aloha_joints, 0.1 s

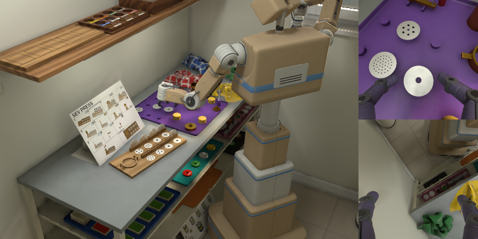R joints -30 143 20 111 -52 33 56, 360 -390 327, 0 0 -100, 0 100 0, 126, tips 0 -74 146, 0 74 147. L joints 14 21 26 71 -65 -46 103, 466 405 44, 53 -24 -81, -41 -91 0, 64, tips 0 40 146, 0 -40 146. Torso joints 664. Base. Camera -1530 1181 1285, 78 -33 -53, -39 -92 0
[0.248, 0.360, 0.460, 1.240, -1.139, -0.797, 1.803, 0.51, 0.000, 0.040, 0.146, 0.000, -0.040, 0.146, -0.524, 2.494, 0.348, 1.933, -0.905, 0.572, 0.981, 1.00, 0.000, -0.074, 0.146, 0.000, 0.074, 0.147, 0.664, 0.000, 0.000, 0.000]

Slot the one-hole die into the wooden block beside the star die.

[0.240, 0.357, 0.437, 1.188, -1.064, -0.761, 1.731, 0.51, 0.000, 0.040, 0.146, 0.000, -0.040, 0.146, -0.524, 2.495, 0.348, 1.932, -0.905, 0.572, 0.981, 1.00, 0.000, -0.074, 0.146, 0.000, 0.074, 0.147, 0.664, 0.000, 0.000, 0.000]
